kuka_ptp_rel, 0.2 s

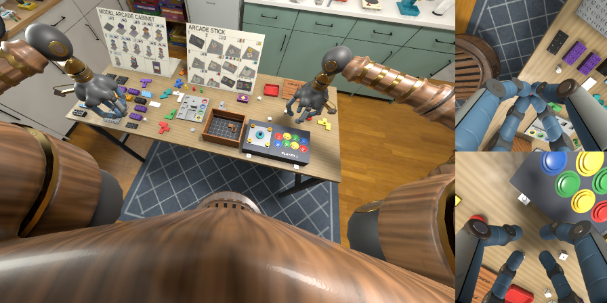R joints 61 82 -97 115 81 -87 -24, 596 -289 906, -1 0 -100, 20 98 0, 43, tips 0 -31 178, 31 0 179, 0 31 178, -31 0 179. L joints 95 88 -89 126 89 -92 -79, 454 518 988, 0 0 -100, 35 94 0, 5, tips 0 12 178, 13 0 177, 0 -12 178, -11 0 178. Torso joints 296. Base. Camera 85 16 1521, 41 4 -91, 11 -99 1

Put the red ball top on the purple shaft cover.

R: PTP_REL {A1 1.74, A2 0.45, A3 -0.54, A4 -6.02, A5 0.59, A6 1.91, A7 -15.85}
R: GRIP(42.5)
L: GRIP(0.0)
